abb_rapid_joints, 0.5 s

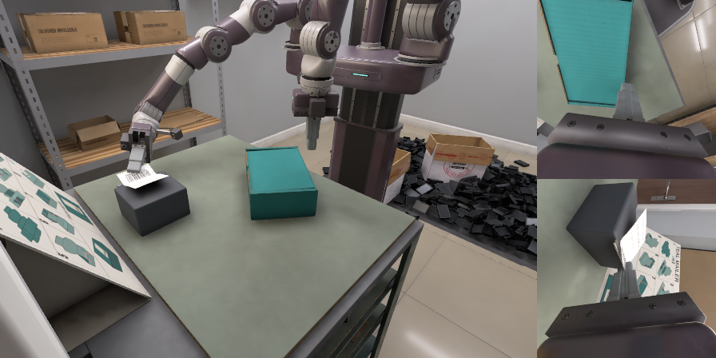R joints 21 93 11 33 -86 -63 124, 687 -222 99, 65 70 -29, 4 35 94, 0. L joints -18 49 -13 128 0 16 59, 396 81 157, 0 0 -100, -66 75 0, 0. Torso joints 854. Base. Camera 966 422 449, -66 -55 -51, -64 77 1
T_ROB_R: MoveAbsJ [21.5,93.3,10.5,32.6,-86.2,-63.3,123.7], vmax, fine, tool0;
T_ROB_R: g_MoveTo 0.4;
T_ROB_L: MoveAbsJ [-17.8,48.9,-13.2,127.7,-0.1,16.4,59.2], vmax, fine, tool0;
T_ROB_L: g_MoveTo 0.0;
Set_torso [854.3];
Set_base [0.0,0.0,0.0];

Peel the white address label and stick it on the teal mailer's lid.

T_ROB_R: MoveAbsJ [21.1,90.1,12.4,35.1,-85.9,-62.5,122.7], vmax, fine, tool0;
T_ROB_R: g_MoveTo 0.0;
T_ROB_L: MoveAbsJ [-17.8,48.8,-13.2,127.8,-0.1,16.4,59.2], vmax, fine, tool0;
